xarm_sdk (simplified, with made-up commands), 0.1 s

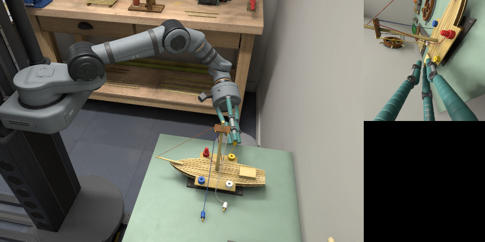R 691 16 117, 28 -91 -31, -83 -6 -56, 15. Base. Camera 650 -666 801, -14 73 -67, 98 19 0
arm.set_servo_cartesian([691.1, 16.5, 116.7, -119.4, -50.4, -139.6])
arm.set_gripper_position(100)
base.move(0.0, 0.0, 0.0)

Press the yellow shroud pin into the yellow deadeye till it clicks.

arm.set_servo_cartesian([689.6, 3.1, 117.7, -105.7, -55.0, -149.0])
arm.set_gripper_position(55)
base.move(-0.2, 0.0, 0.0)
